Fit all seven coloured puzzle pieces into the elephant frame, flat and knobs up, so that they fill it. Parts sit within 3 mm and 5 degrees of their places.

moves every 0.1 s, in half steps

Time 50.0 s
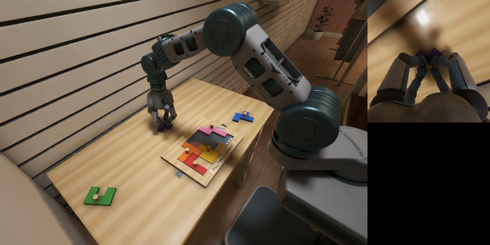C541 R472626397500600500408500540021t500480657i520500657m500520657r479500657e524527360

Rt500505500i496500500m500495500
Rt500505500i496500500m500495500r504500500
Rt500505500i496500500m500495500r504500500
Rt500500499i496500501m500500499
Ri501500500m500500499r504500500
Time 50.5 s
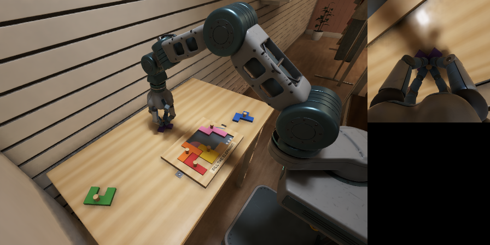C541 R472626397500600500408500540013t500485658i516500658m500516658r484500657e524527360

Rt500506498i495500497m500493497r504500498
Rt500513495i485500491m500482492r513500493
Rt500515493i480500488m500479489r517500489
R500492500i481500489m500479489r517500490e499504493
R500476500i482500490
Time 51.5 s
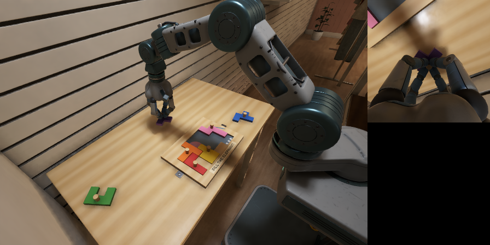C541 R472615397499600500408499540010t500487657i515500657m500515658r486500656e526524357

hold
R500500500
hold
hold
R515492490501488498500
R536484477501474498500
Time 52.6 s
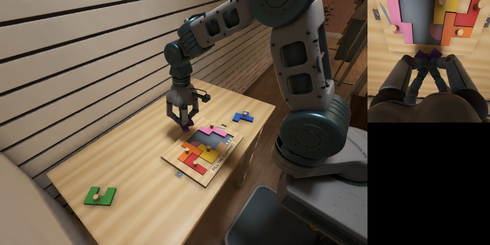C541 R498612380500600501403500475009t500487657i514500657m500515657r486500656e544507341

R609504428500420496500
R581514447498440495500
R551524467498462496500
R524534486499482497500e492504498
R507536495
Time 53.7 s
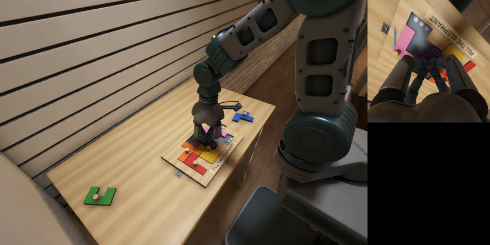C541 R516621368502600502426502433009t500487657i514500657m500515657r486500656e552503333

hold
R500500500498500499500
R500502500
R500506500
R500508500
R500510500
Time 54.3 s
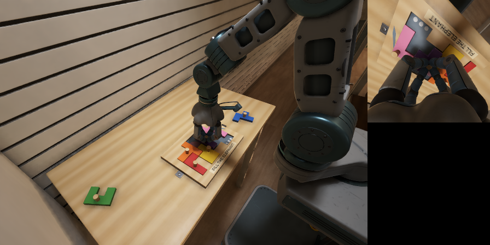C541 R516622368502600501426502433009t500487657i514500657m500515657r486500656e551503334

R500512500
R501510498
R501508498
R501506498
R500504500
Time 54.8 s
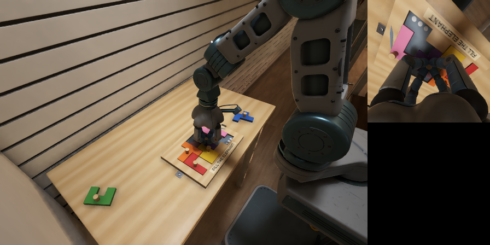C541 R516624367502600501426502433009t500487657i514500657m500515657r486500656e550504335

R500502500
hold
hold
Rt500509495i487500493m501485492r512500493
Rt500501500i501500500m500501500r501500500
Rt500498500i502500500m500502500r498500500
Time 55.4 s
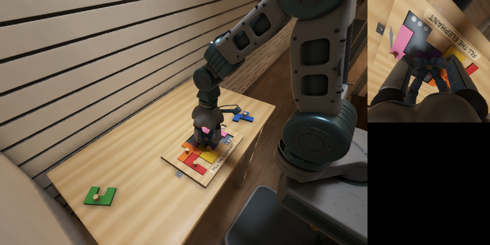C541 R516624367502600501426502433012t500486658i516500657m500516658r485500657e550504335

Rt500496500i504500500m500504500r496500500
Rt500491500i508500500m500508500r491500500
Rt500490499i509500500m500508499r490500500
Rt500494500i505500501m500505500r494500501
Rr498500501
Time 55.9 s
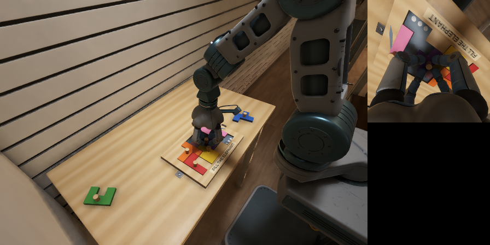C541 R516624367502600501426502433030t500475657i524500657m500524657r476500657e550504336

R500494500
R500482500
R497464498
R490446494500496500500
R470446481500488500500
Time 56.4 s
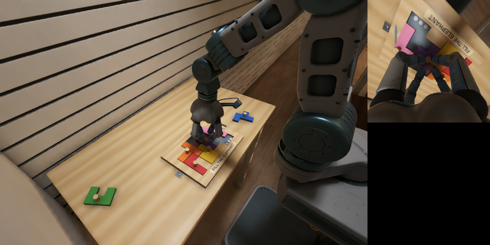C541 R515616366502600501427502431030t500476657i524500658m500524658r476500658e553502332

R444462464499478502500
R417482448499468502500
R397494438498462503500
R388500430498458503500
R386502429500456504500
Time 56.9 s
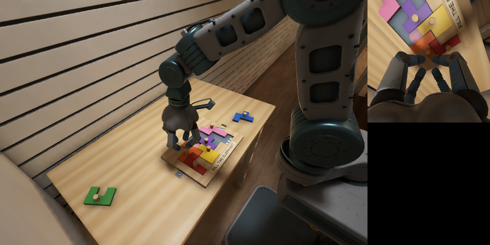C541 R490612351500600500453500412030t500476657i524500658m500524658r476500658e546504328

R388502430500456504500
R386500429499456506500e438534479
R385500431501456507500
R386500429501456507500
R385500431501456507500
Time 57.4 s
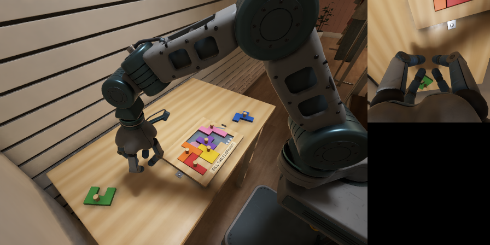C541 R460612332496600500491500400030t500476657i524500658m500524658r476500658e529514323

R387500432502458505500
R387500432502458505500
R391500434501458507500
R405516444501464507500
R430540458502472505500
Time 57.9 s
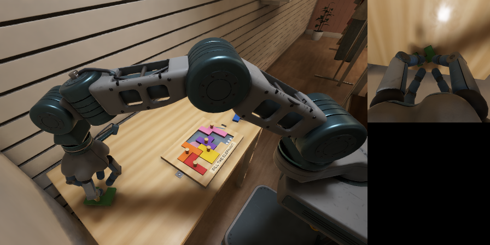C541 R433614315493600499527501404030t500476657i524500658m500524658r476500658e510533318

R455548474500484504500
R477536492500494504500
R492518502
hold
hold
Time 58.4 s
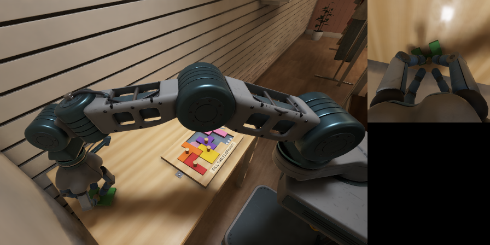C541 R429621313491600499532502405030t500476657i524500658m500524658r476500658e506543317

R499500502500500500500
R500500500
hold
R502500501
R502510501
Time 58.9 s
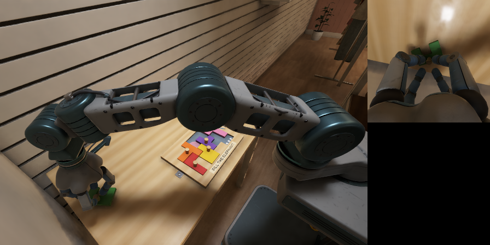C541 R429621313491600499532502405030t500476657i524500658m500524658r476500658e506543317

R500522500
R500526500
R499520502
R502512501
R500504500
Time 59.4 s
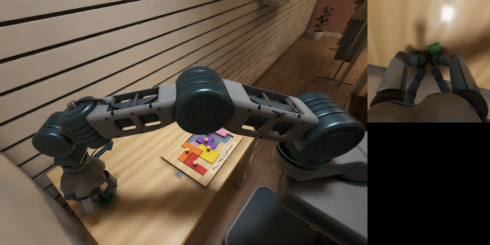C541 R429626313492600499532502405030t500476657i524500658m500524658r476500658e505545317

hold
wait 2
Rt500505500i494500500m500495500r505500500
hold
Rt500505500i494500500m500494500r505500500
Rt500505500i494500500m500494500r505500500
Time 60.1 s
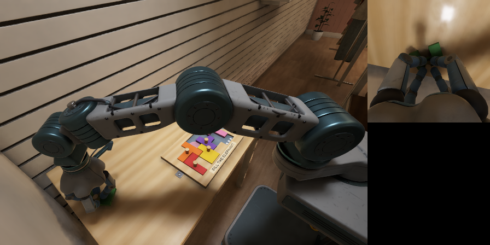C541 R429626313491600499532502405019t500481657i518500658m500519658r481500658e505545317

Rt500505500i494500500m500494500r505500500
Rt500505500i494500500m500494500r505500500
Rt500501500i499500500m500494500r503500500
Rt500506497i489500494m500490495r510500495
Rt500513492i479500487m500480487r520500488
Rt500518489i472500481m500473481r527500482
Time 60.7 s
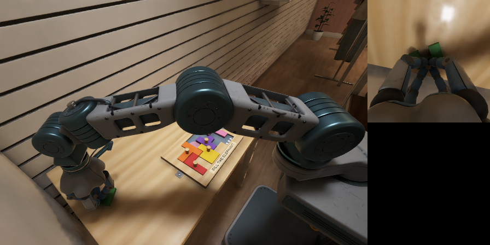C541 R429626313491600499532502405010t500485657i514500658m500514658r485500658e505545317

R500492500i473500483
R500476500
R500460500t500516491i474500483m500475483r525500484
R502450501
R500454500
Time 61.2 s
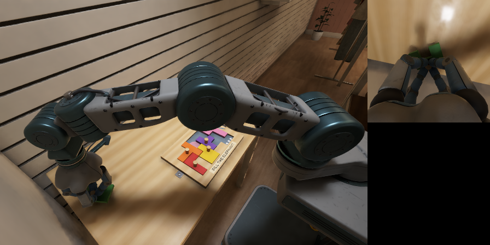C541 R429619313491600499532502405009t500486657i514500657m500514657r485500657e506542318

R500472500
R500488500
hold
hold
hold
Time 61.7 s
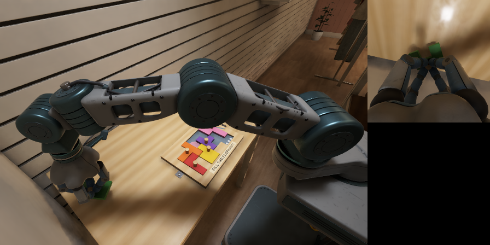C541 R429615313491600499532502405009t500486657i514500657m500514657r485500657e506542318

R512492511500510500500
R527484525498522499500e522458501
R552482543497540498500
R573490557498558496500
R589494573498572495500
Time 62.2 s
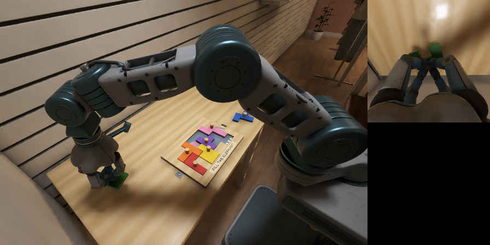C541 R441612323493600500498500400009t500486657i514500657m500514657r485500657e514529319

R597498580497578494500
R601500582497580494500
R601500582498580495500
R601498582500580496500
R601498582500580496500e551468515
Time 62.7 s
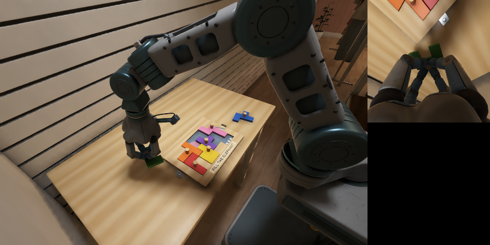C541 R467612345496600502431499427009t500486657i514500657m500514657r485500657e530514326

R601500582500582496500e549474514
R599500581501582494500e545478518
R598500583501580494500e543482522
R598500583502578497500e541484521
R595500576504574498500
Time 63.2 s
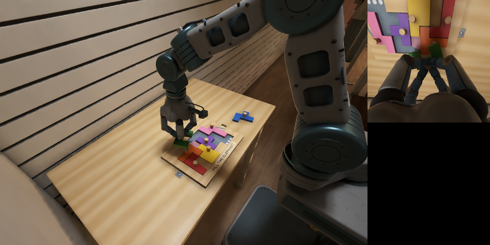C541 R494612366501600504400501492009t500486657i514500657m500514657r485500657e542508330

R583502568504568498500
R561514551502550497500
R539526533501530498500
R516536516501514498500
R504538505
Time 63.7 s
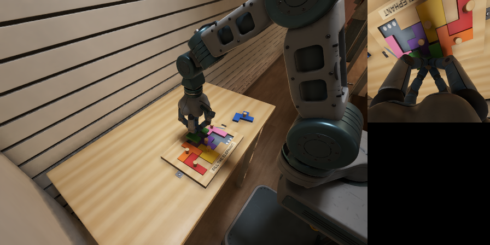C541 R506618376504600504403503526009t500486657i514500657m500514657r485500657e545507336

R500526500
R500512500
R500502500
hold
hold
R501500498503500502500
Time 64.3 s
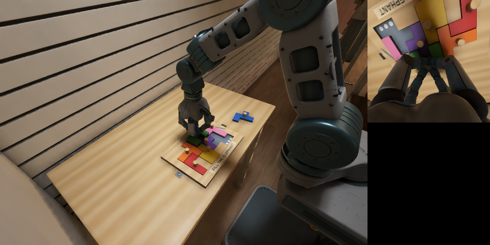C541 R505621376504600504403503525009t500486657i514500657m500514657r485500657e544508337

R501504498508502502500
R501506498t500515491i474499483r526499483
R500508500
R500510500
R500510500
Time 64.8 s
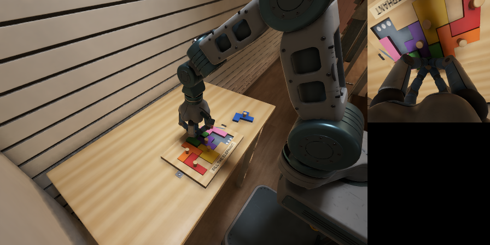C541 R505623376503600508403501526009t500485656i514500657m500514657r485500657e543509336

R500510500t500513493i477499486m500478486r522499486
R500508500t500510495i481499489m500482490r518499489
R500506500i481499489r518499489
R500504500i481499489r519499489
Ri481499489r519499489
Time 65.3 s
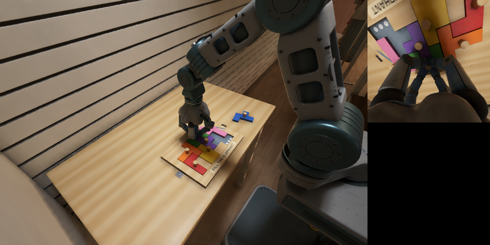C541 R505625376503600508403501526010t500485657i514500657m500514657r485500657e542509337

hold
Rt500511494i480499488m500481488r520499488
Ri480499488r520499488
Ri480499488r520499488
Rt500506498i490500495m500490495r511500495
Rt500500501i500500501m500500501r500500501
Rt500498500i502500500m500502500r498500500
R500502500t500496500i504500500m500504500r496500500
Rt500492499i509500499m500509499r493500499
Rt500491500i509500499r492500499
Rt500495500i506500500m500506500r495500500
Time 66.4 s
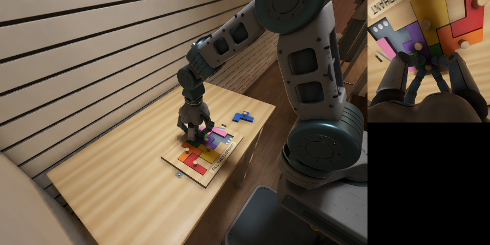C541 R505625376503600508403501526028t500476657i523500657m500523657r477500657e542509337

Rm500502500
R500492500
R500480500
R505462503500502500500
R514446508499508502500
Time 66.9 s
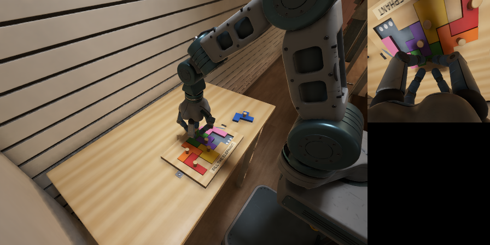C541 R506619376503600508404501527030t500475657i524500658m500524657r475500657e544508335

R535446520499524502500
R565462535498546503500
R595482551497566505500
R616494563497580505500
R626500569497588505500
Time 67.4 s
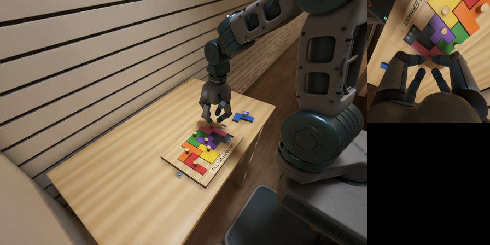C541 R528612388502600505431497573030t500476657i524500658m500524657r476500657e556503335

R630500571495592504500
R629500568495590504500
R624500565496586502500
R605514557496574502500
R581538543497556501500e517516560
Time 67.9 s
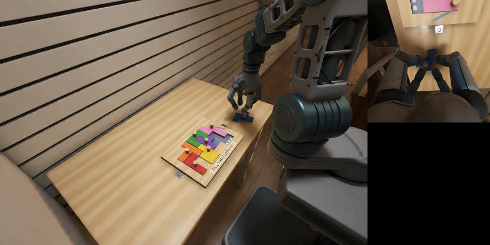C541 R559614404500600500500500600030t500476657i524500658m500524657r476500657e565503347

R551546529498534499500
R522534510501516498500
R505518503
hold
hold
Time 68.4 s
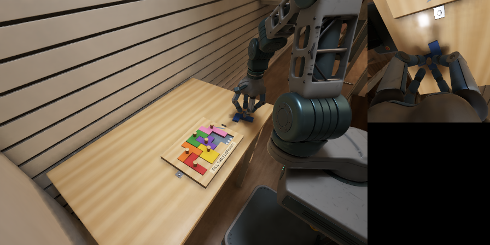C541 R564621407500600500512500599030t500476657i524500658m500524657r475500657e566505355

hold
R500512500
R500524500
R500526500
R500520500
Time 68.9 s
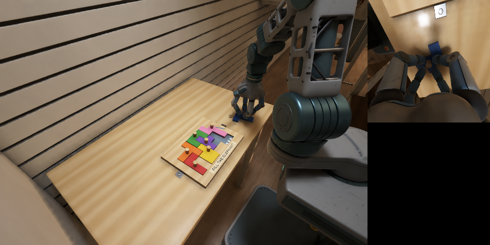C541 R564625407500600500511500599030t500476657i524500658m500524657r475500657e566506357

R500512500
hold
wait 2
Rt500504501i494500500m500496500r505500500
hold
Rt500504500i494500500m500496500r505500500
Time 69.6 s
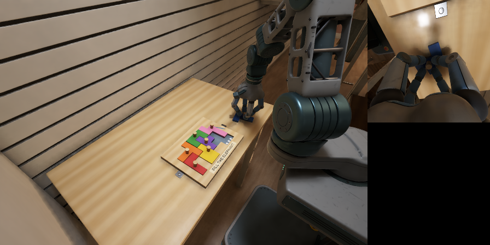C541 R564626407500600500511500599024t500478658i521500658m500522657r479500657e566507359

Rt500506500i494500500m500495500r505500500
Rt500506500i494500500r505500500
Rt500505500i494500500m500495500r505500500
Rt500506500i496500500m500495500r505500500
Rt500501499i499500499m500495500r500500499
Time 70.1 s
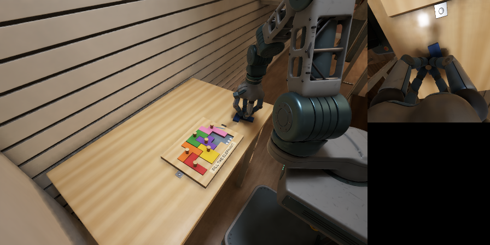C541 R564626407500600500511500599013t500484658i515500659m500516658r483500658e566507358

Rt500505497i492500495m500495497r507500496
Rt500511493i481500489m500485491r517500490
Rt500518490i473500484m500477485r526500485
Rt500518490i472500483m500475484r527500484
R500492500
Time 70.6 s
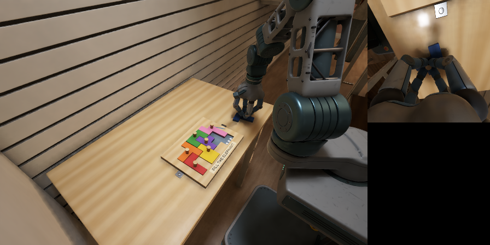C541 R564626407500600500511500599010t500486657i513500657m500515657r485500657e566507359

R500476500
R500460500
R500450500
R500456500
R500472500
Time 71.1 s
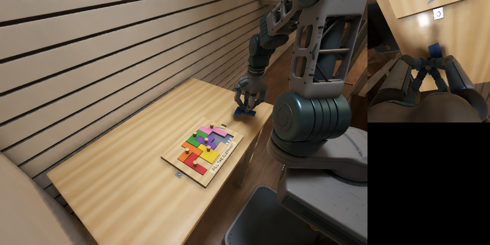C541 R564616407500600501511499599009t500486657i513500658m500515657r485500657e566504352

R500488500
hold
hold
R495492497499490502500
R491484492499476502500
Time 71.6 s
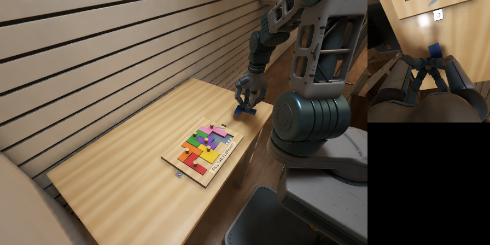C541 R563614407500600500509500600009t500486657i513500658m500515657r485500657e566503351

R484486484500454500500
R475492475500436500500
R469496469498422499500
R469498466498416499500
R467500465500414500500
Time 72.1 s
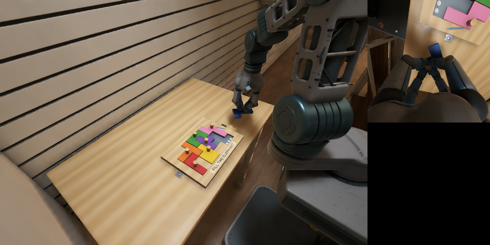C541 R557612400500600500452500588009t500486657i513500658m500515657r485500657e565502344

R467500465500412500500
R466500467500412500500
R468500468500412500500
R468500468499412502500
R467500465499412502500
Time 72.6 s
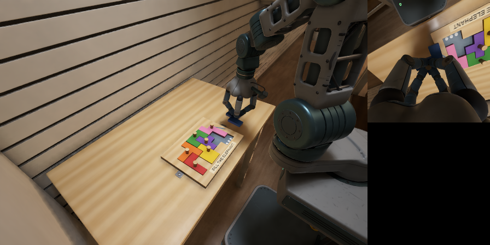C541 R548612391500600500403500525009t500486657i513500658m500515657r485500657e564501338

R466500467500412500500
R466500467500412500500e491502474
R466500467500412500500
R468498463500412500500m500475484
R468498468500412500500
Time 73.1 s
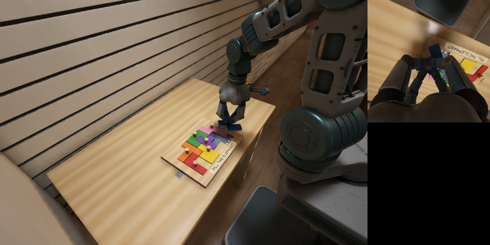C541 R539612382500600500415500447009t500486657i513500658m500514657r485500657e562501331

R468500468500414500500
R469500469499418502500
R472502473499426502500
R480514479500446500500
R487526486500466500500
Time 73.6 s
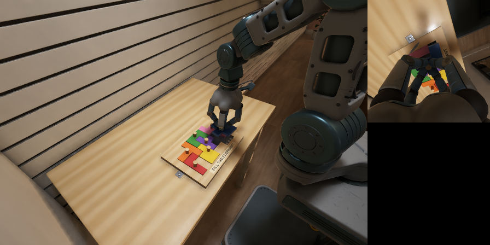C541 R532613375500600499468499405009t500486657i513500658m500514657r485500657e561501329

R495536493500484500500
R498536499
R500526500
R502512501
hold
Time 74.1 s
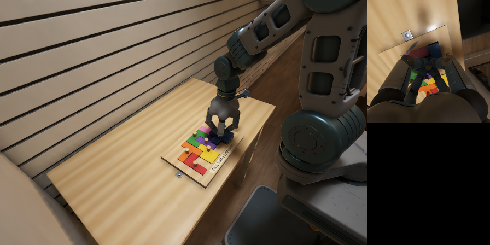C541 R531621374500600499474499403009t500486657i513500658m500514657r485500657e558502333

hold
hold
R500502500
R500504500
R500506500497500501500
R500508500
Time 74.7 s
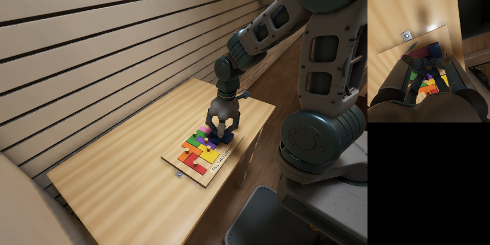C541 R531622374500600498474498403009t500486657i513500658m500514657r485500657e557503334

R499510502500500500500t500516491m499474483
R500510500
R500508500
R502508501
R500506500
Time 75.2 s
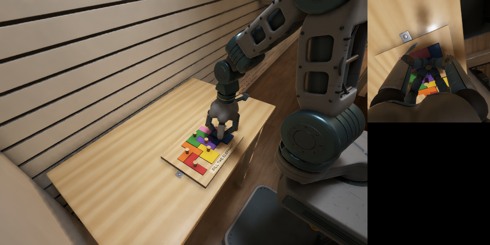C541 R531624374500600499474499403009t500486657i513500658m500514657r485500657e556503336

R500506500
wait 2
Rt500512494i479500488m499480488r521500489
Rt500504498i493500497m500493497r507500497
Rt500499500i501500500m500501500r499500500
Rt500497500i503500500m500503500r497500500
Rt500495499i505500499m500505499r495500499
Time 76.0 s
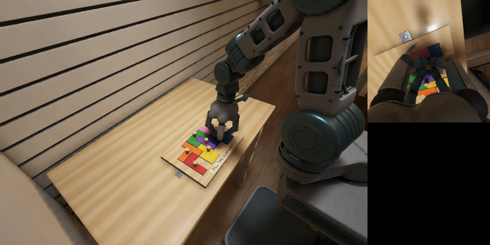C541 R531625374500600499474499403015t500483657i516500658m500517657r482500658e556503337

Rt500491500i511500499m500509500r492500499
Rt500493500i509500499
Ri506500500m500504501r496500501
R500498500i501500500
R500486500
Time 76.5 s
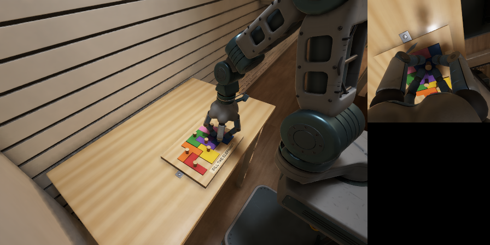C541 R531624374500600499474499403029t500476657i524500657m500524658r475500658e556503337

R500466500r501500500
R500436500
R500410500
R500390500
R500382500500500500500
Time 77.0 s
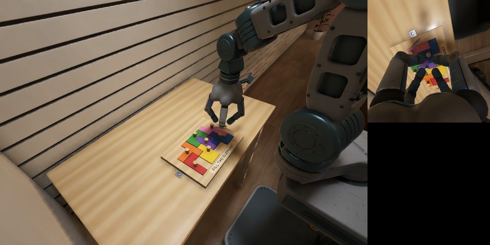C541 R531603374499600500474499403029t500476657i524500657m500524658r476500658e564500325

R500386500
R500398500
R500424500
R499452502
R499478502
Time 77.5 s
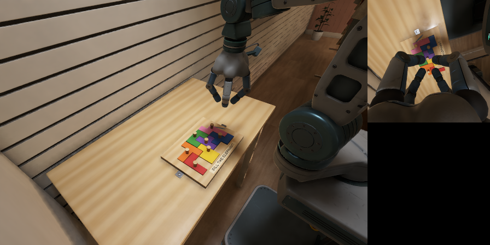C541 R531582374499600500474500403029t500476657i524500657m500524658r476500658e570500316

R500494500501500498500
R500500500
hold
hold
hold
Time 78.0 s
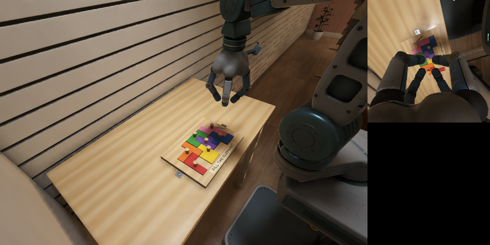C541 R531582374500600500474500403029t500476657i524500657m500524658r476500658e570500316

hold
hold
hold
hold
hold
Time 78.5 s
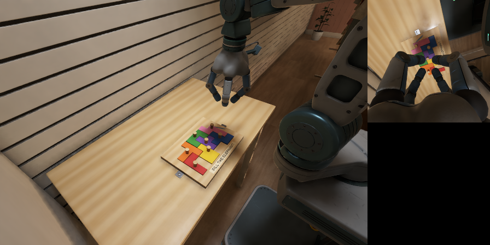C541 R531582374500600500474500403029t500476657i524500657m500524658r476500658e570500316

done
